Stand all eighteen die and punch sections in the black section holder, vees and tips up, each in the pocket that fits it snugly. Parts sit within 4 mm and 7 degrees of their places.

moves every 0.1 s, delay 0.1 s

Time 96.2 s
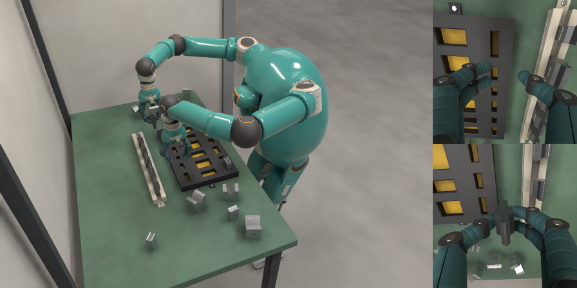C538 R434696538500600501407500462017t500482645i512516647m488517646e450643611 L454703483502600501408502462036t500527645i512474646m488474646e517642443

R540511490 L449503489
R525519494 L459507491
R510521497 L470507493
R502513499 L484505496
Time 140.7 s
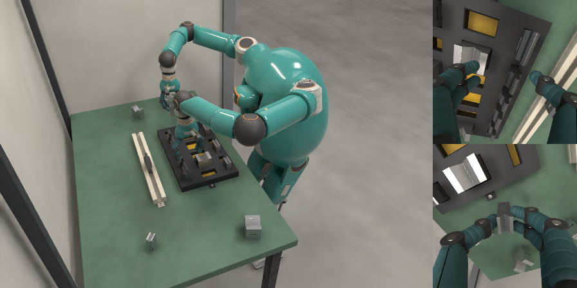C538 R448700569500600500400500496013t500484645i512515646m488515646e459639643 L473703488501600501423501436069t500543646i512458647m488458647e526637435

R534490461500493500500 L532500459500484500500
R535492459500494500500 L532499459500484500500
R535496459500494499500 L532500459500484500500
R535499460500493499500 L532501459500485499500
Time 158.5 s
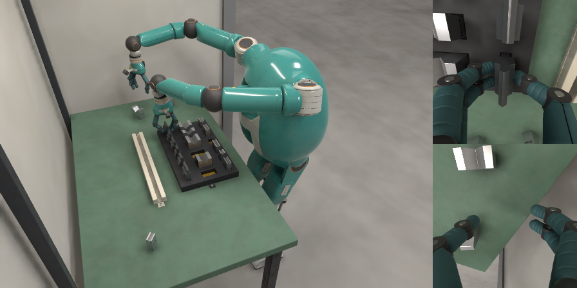C538 R399704618500600500418500557069t500456645i512543647m488543647e465639653 L440718552504600502408504462022t500519645i512480646m488480647e495651504

L500497500t500503500i500496500m500496500
L500487500t500507500i500494500m500494500
L500475498
L501465490500501500500
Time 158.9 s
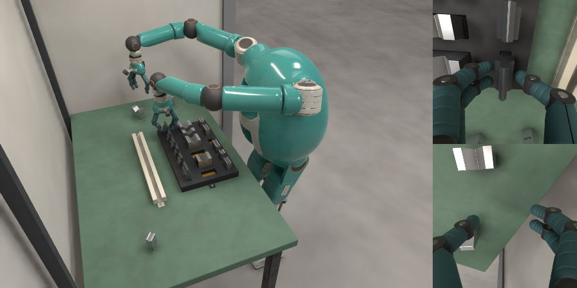C538 R399704618500600500418500557069t500456645i512543647m488543647e465639653 L440714551503600501408504462031t500524645i512476647m488475647e495649503

L502462481500503499500i500499500m500499500
L502469467500505500500t500501501
L503480456500507500500
L502487449500508500500
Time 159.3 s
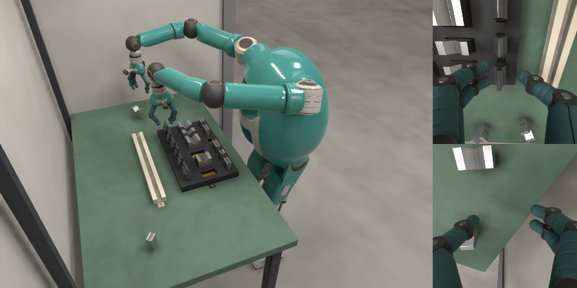C538 R399704618500600500418500557069t500456645i512543647m488543647e465639653 L441699537503600501405503469036t500527646i512474647m488474647e496639488

L502492449500508499500
L503496449499507499500
L503498450499507500500
L503499449500508500500
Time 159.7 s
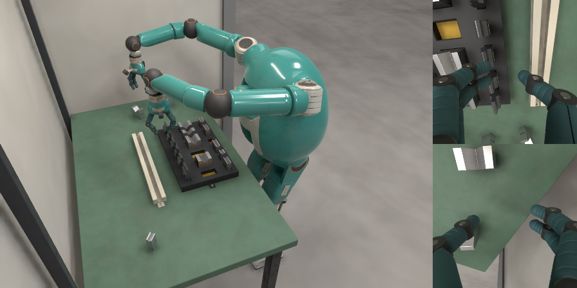C538 R399704618500600500418500557069t500456645i512543647m488543647e465639653 L442697515503600500402503480036t500527646i512474647m488474647e501638470

L503500448500508500500
L502500448500508500500
L502500449500508500500
L503500450500507500500
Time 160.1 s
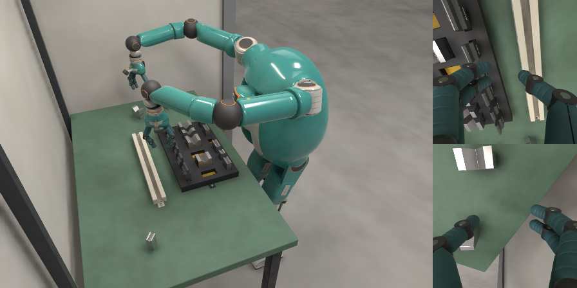C538 R399704618500600500418500557069t500456645i512543647m488543647e465639653 L443697492502600500400502492036t500527646i512474647m488474647e508638455

L503500448499507500500
L502500448499508501500
L502500449500508501500
L502500449500507500500
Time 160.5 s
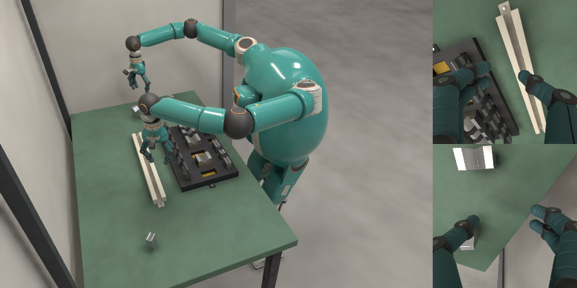C538 R399704618500600500418500557069t500456645i512543647m488543647e465639653 L445697469501600500400501504036t500527646i512474647m488474647e515639445

L502500449500507500500
L503501449500508500500
L503503449500508500500
L502504449499508501500
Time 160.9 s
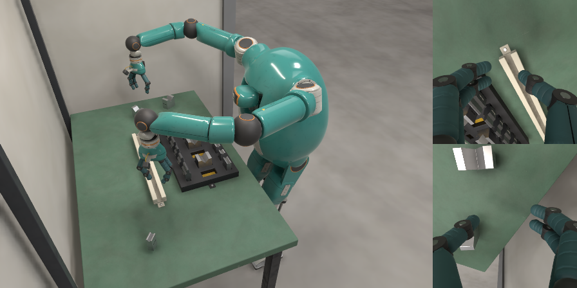C538 R399704618500600500418500557069t500456645i512543647m488543647e465639653 L446697449501600500401501514036t500527646i512474647m488474647e519640441

L502507452499507501500
L502511461500506501500
L501513475500504500500
L500509488499502500500
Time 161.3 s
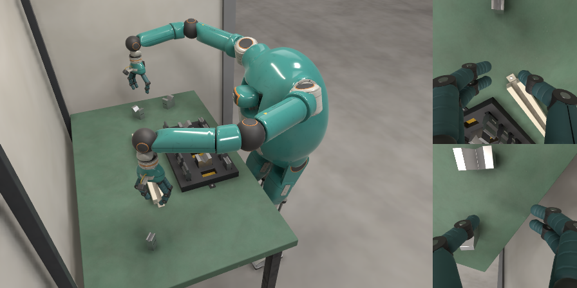C538 R399703618500600500418500557069t500456645i512543647m488543647e465639653 L447701430500600500403500524036t500527646i512474647m488474647e522642438

hold
hold
hold
hold
B502505500
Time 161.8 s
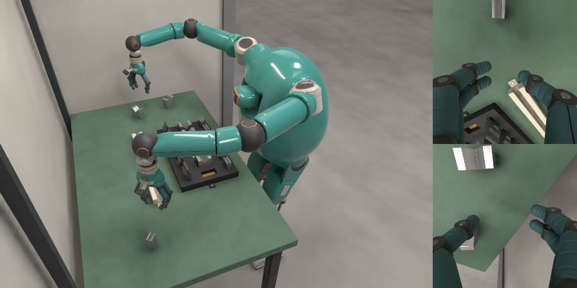C538 R399703618500600500418500557069t500456645i512543647m488543647e465639653 L447703428500600499403500525036t500527646i512474647m488474647e522643438

B506513500
B510520500
R500499496500500500500 L500502496 B514526501
B515529501
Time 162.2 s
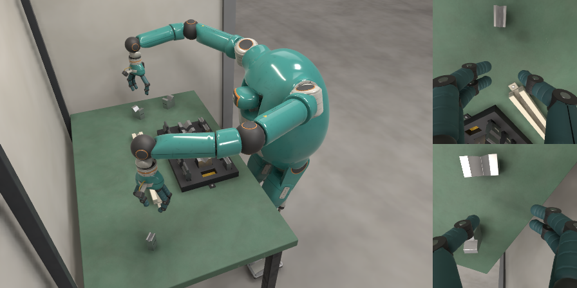C538 R399703611500600500418500557069t500456645i512543647m488543647e464639644 L447702421500600499403500525036t500527646i512474647m488474647e521643429

B515529500
R500500501 B513525500
B510519500
B506512500
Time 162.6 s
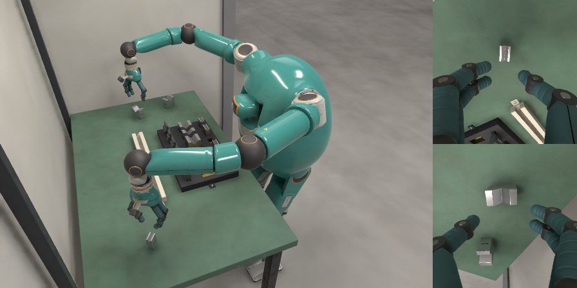C538 R397703597500600500418500557069t500456645i512543647m488543647e463639632 L446703407500600500403500525036t500527646i512474647m488474647e520643417

hold
hold
hold
hold
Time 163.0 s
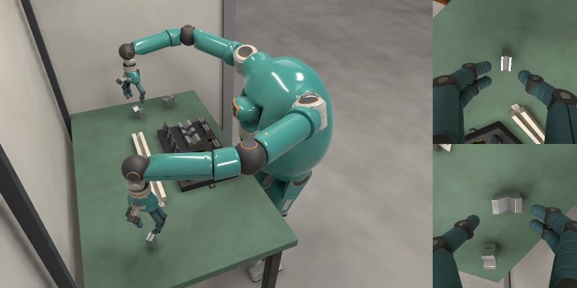C538 R397704595500600500418500557069t500456645i512543647m488543647e463639631 L446702405500600499403500525036t500527646i512474647m488474647e520643416

hold
hold
hold
hold
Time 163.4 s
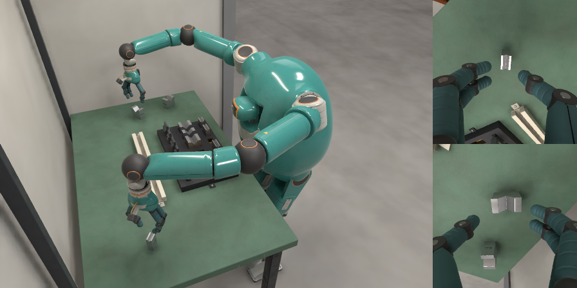C538 R397704595500600500418500557069t500456645i512543647m488543647e463639631 L446703405500600499403500525036t500527646i512474647m488474647e520643415

R499507501t500502500i500499500m500499500
R497515501t500507500i500495500m500495500
R498522500t500502500i500498500m500498500
R499525500t500508500i500494500m500494500
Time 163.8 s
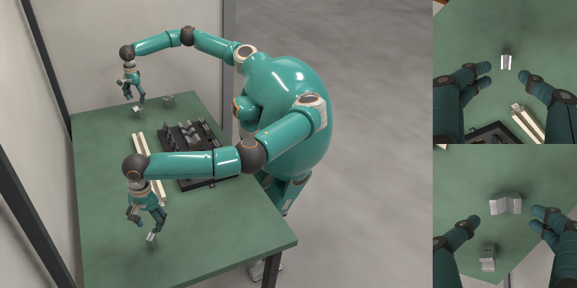C538 R397708595500600500418500557063t500460645i512540647m488541647e463641630 L446703405500600499403500525036t500527646i512474647m488474647e520643415

R500524500t500498500i500501500m500501500
R500520500i500501500m500501500
R500515500
R500512500
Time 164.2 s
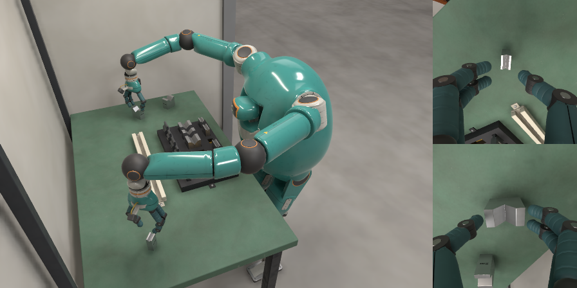C538 R397717595500600500418500557062t500460645i512540647m488540647e462644630 L446702405500600499403500525036t500527646i512474647m488474647e520643415

R500507500
hold
hold
hold
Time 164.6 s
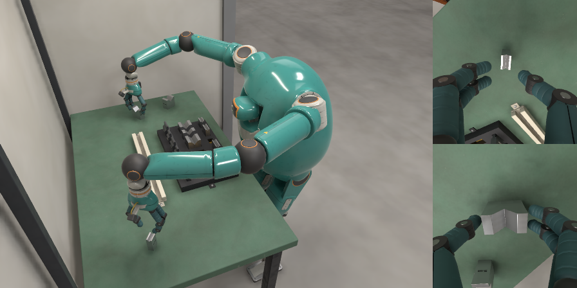C538 R397720595500600500418500557064t500458645i512540647m488540647e462646629 L446702405500600499403500525036t500527646i512474647m488474647e520643415

R500501501t500505500i500495500m500495500 Lt500497499i500502500m500502500
R500502501 L499500501t500491498i500506499m500506499
Rt500505500i500495500m500495500 L499501501t500496499i500502500m500503500
Rt500505500i500495500m500495500 L499501501t500501500m500501500
Rt500499500i500495500m500495500 L499502500t500504501m500499500
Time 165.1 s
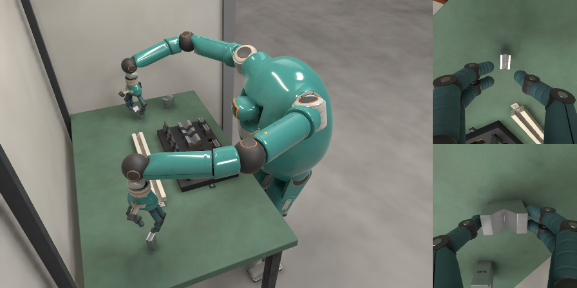C538 R397721596500600500418500557055t500463645i512535647m488535647e462646629 L445703405500600499403500525028t500522645i512477646m488477646e520644416

Rt500506499m500495499 L499503500m500499500
Rt500520496i500486497m500486497 L500503500501500500500
R501498499t500533490i500477494m500477494 L500502500
R502487498500499500500t500535488i500474493m500474493 L500502500
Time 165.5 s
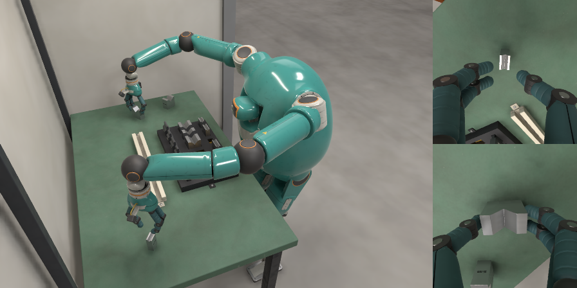C538 R397721596500600500418500557052t500464645i512534647m488534647e462646629 L445704405500600500403500525031t500525645i512476646m488476646e519644416

R503472496t500535487i500472492m500471492 L500502500
R507458490500498501500t500535487 L501502500
R514451482500495501500i500471492 L501502500
R521457474500493500500e506479503 L501503500
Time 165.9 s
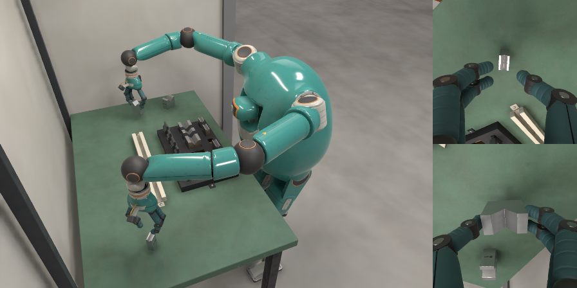C538 R400705591499600500416500554051t500465645i512534647m488534647e464640631 L445705406500600500403500525032t500525645i512476646m488476646e519645416

R526467468500492499500 L500503500
R530477463500491499500 L500504500
R532484461500490500500 L500503500
R534489459500489500500 L501503500
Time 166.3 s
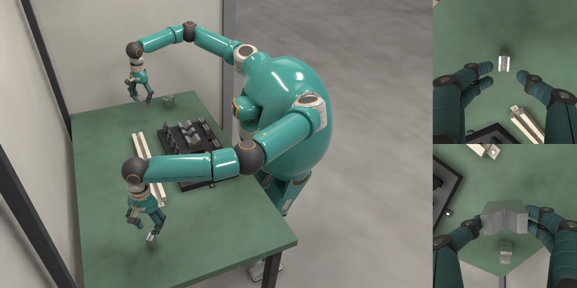C538 R411695578500600500410500543051t500465645i512534647m488534647e465635631 L445706406500600500403500525032t500525645i512476646m488476646e519645416

R534493459500489500500
R534497458500490499500e492497488 L500502499
R533498458499490499500e490497484 L500502500
R533498458499489500500e488500481 L500503500
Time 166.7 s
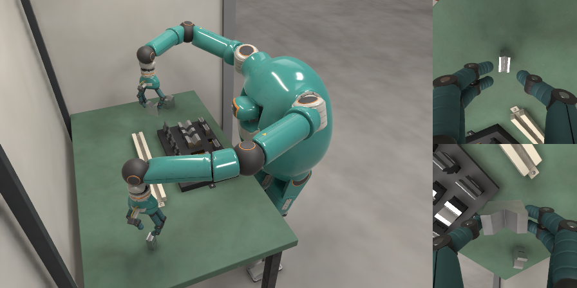C538 R429694558500600500403500526051t500465645i512534647m488534647e461634626 L445707406500600500403500525032t500525645i512476646m488476646e519646416

R533498459500489500500e487501478 L500503500
R534499459500489499500e486501473 L501503500
R534497458500489500500e486500470 L500501500
R534498458500490500500e486500467 L500503500
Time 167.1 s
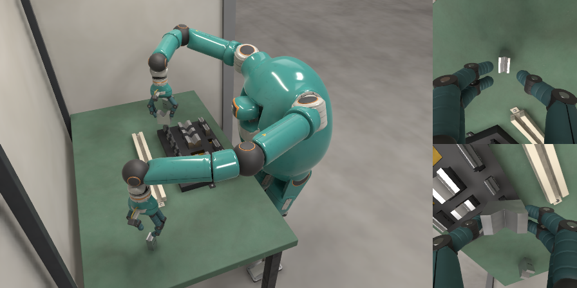C538 R444693540499600500400499509051t500465645i512534647m488534647e455634614 L445708406500600500403500525032t500525645i512476646m488476646e519646416

R533499459500490499500e487500464
R534498459499489499500e489499461 L500501500
R534498459499489500500 L500502500
R534498459500489500500 L501503500
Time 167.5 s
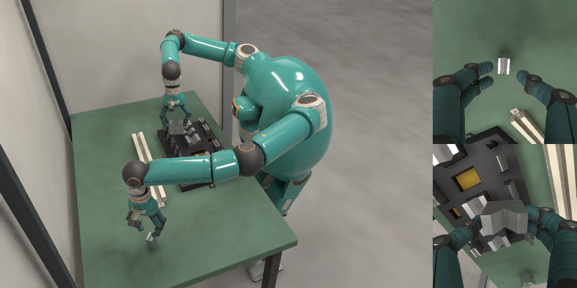C538 R457693524500600500400500495051t500465645i512534647m488534647e451634601 L445709406500600500403500525032t500525645i512476646m488476646e519646416

R534498458500490500500 L501502500
R533499458500490500500 L500502499
R533501460500489500500 L500503500
R534503460499489500500 L500503500
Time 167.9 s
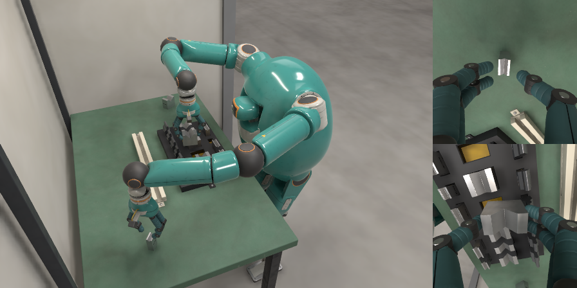C538 R475694504499600500403499477051t500465645i512534647m488534647e450635574 L445710406500600500403500525032t500525645i512476646m488476646e519647416

R533506460499490499500 L501502500
R530514463500491500500e510506455 L501502500
R527522468500492500500e511510461 L500502500
R516526482499495500500e506515478 L500502500
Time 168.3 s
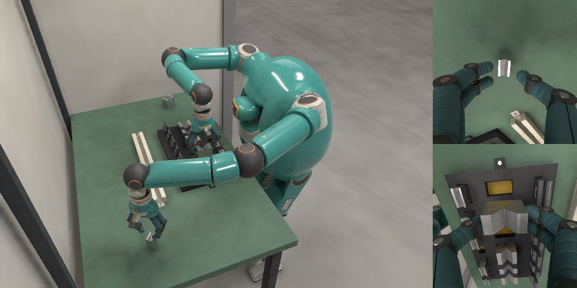C538 R488701488499600501407500463051t500465645i512534647m488534647e454639554 L445711405500600500403500525032t500525645i512476646m488476646e519648416

R505525494e501515493
R499515500e499509500
R499502501e500501501
Re500499501
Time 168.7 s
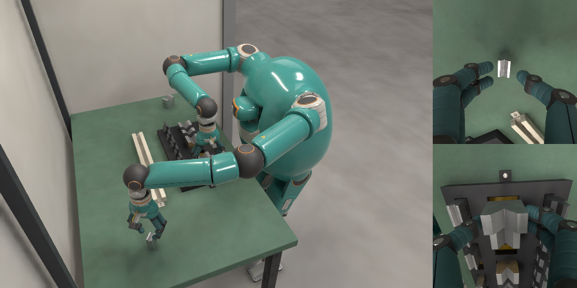C538 R489708486499600500408499462051t500465645i512534647m488534647e455643552 L445711406500600500403500525032t500525645i512476646m488476646e519648416

hold
hold
hold
hold
hold
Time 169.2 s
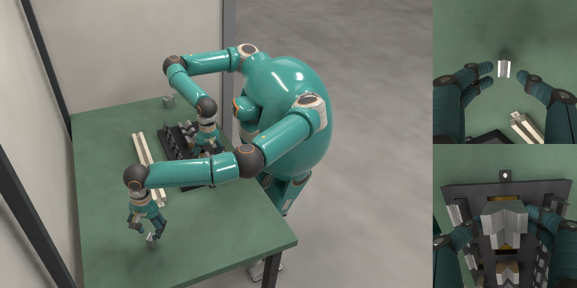C538 R490708486499600500408499462051t500465645i512534647m488534647e455643552 L445711406500600500403500525032t500525645i512476646m488476646e519648416

hold
R500506500500500499500 L501504501t500497500i500502500m500501500
R501513500501501499500 L502509502t500489497i500508498m500508498
R501515500 L502514502t500496499i500503500m500503500
R501512500 L501516501t500488496i500509498m500510498
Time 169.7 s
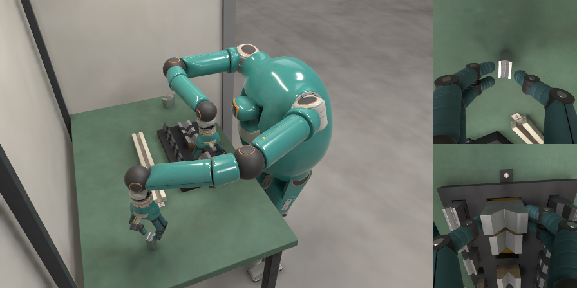C538 R490713486500600501407501462051t500465645i512534647m488534647e455645552 L445714406500600500403500525021t500519644i512481646m488480645e520649416

R500512500 L500515500t500504502i500497501m500498501
R500511500 L500512500t500506502
R500506500 L500508500t500507502m500495501
Lt500503501m500498501
